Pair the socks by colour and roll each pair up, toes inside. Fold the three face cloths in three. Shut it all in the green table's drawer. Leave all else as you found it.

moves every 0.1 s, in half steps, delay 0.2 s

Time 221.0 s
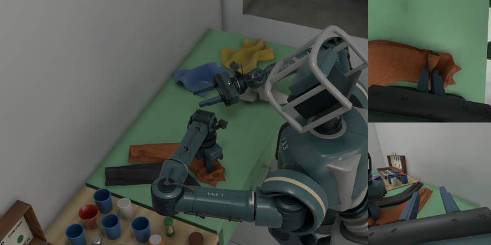C543 R484812616406503465465483592045e607805659 L490845566500600501557501418007e464789495

R500504491448500478500
R502506490445500477500
R501504488442500476500
R501504488442500476500
R501502488441500474500e497506499
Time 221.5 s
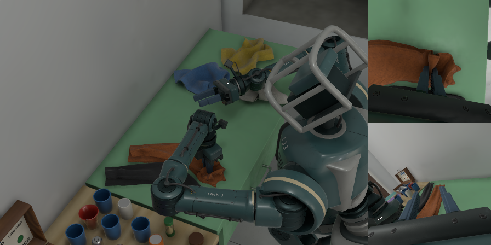C543 R485813613407504463467537587045e606805659 L490845566500600501557501418007e464789495

R502502487441500474500e497506499
R502502486438500471500e497506499
R502504486438500471500
R502502487438500471500
R502500487438500471500
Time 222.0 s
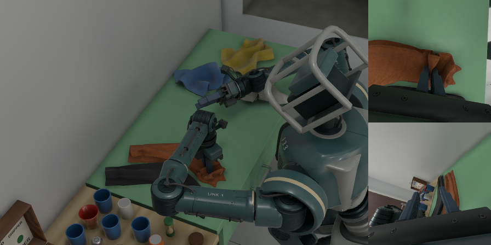C543 R485813610409505460482584552045e605806659 L490845566500600501557501418007e464789495

R502500487441500472500
R502500486441500472500
R502498486441500472500
R502498487441498472500
R502498487442498471500
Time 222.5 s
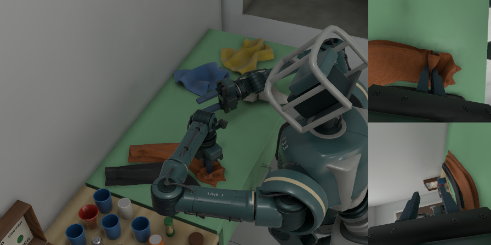C543 R486813606410505456508600496045e604807659 L490845566500600501557501418007e464789495

R502498490443500473500
R501498488445500472500e500514496
R502498490448500473500e498510496
R502496490448500473500e496506497
R502498490449500475500e497506499
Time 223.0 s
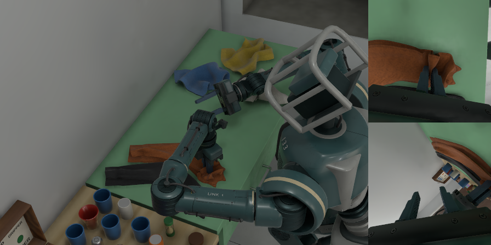C543 R486813603412504453532577445045e603808659 L490845566500600501557501418007e464789495

R500500491451498476500e498502496
R501498493454498477500e499500498
R502496495457500477500
R502498495459500478500
R501498493462500479500
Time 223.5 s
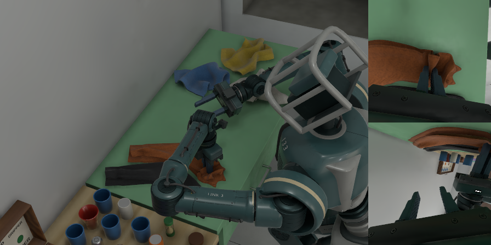C543 R487812600413502451547534418045e603809659 L490845566500600501557501418007e464790495

R499498494465500480500
R500500496466500482500
R500500496469500484500
R500498496474500484500
R500498496477500485500
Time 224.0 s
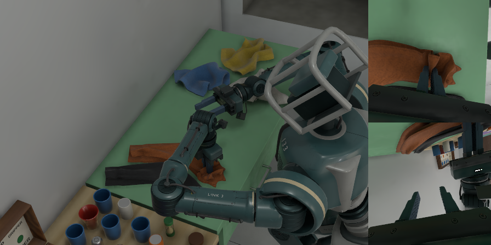C543 R487812599413501450550493414045e602809659 L490845566500600501557501418007e464790495

R500500496478500489500
R501500497482500491500
R501500497485500492500
R499500498489500492500
R499500498492500493500e500506500
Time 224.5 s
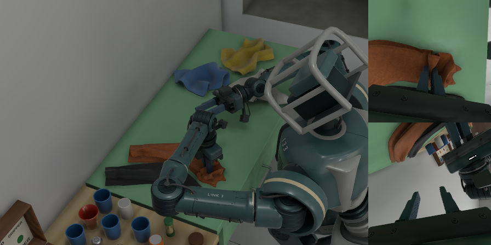C543 R487811597414500449548468418045e602809659 L490845566500600501557501418007e464790495

R500500500494500497500
hold
hold
hold
hold
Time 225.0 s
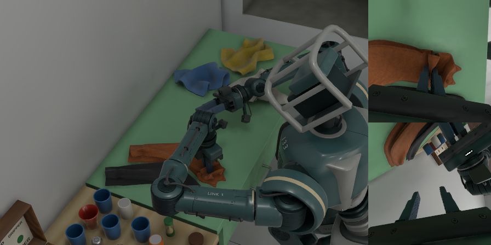C543 R487811597414500449546460421045e602809659 L490845566500600501557501418007e464789495

L500500500
L500494500
L500484500
L498474501
L496466505
L496460505
L494456505
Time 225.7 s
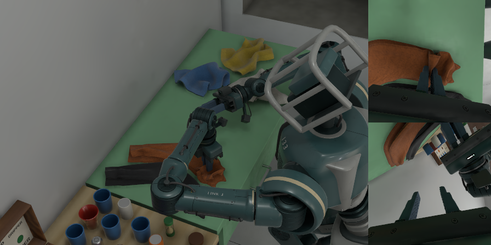C543 R487811597414500449546460421045e602810659 L490841566500600500557500418007e464788495

L493452508
L490452512498502501500
L488454515500504500500
L487456518500504500500
L483456520500504500500
